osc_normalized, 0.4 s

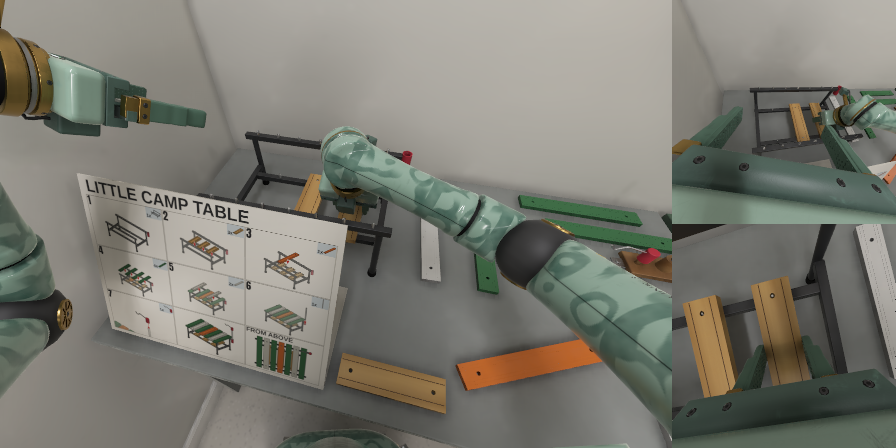R 575 -56 85, 36 -10 -93, -28 -96 0, 49. L 518 210 357, 69 -45 -57, -55 -83 -1, 110. Base. Camera 158 -3 541, 63 -3 -78, -4 -100 0

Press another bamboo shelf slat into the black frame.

[0.001, -0.001, 0.074, 0.000, 0.000, 0.000, 0.29, 0.000, 0.000, 0.000, 0.000, 0.000, 0.000, -1.00, 0.000, 0.000, 0.000]
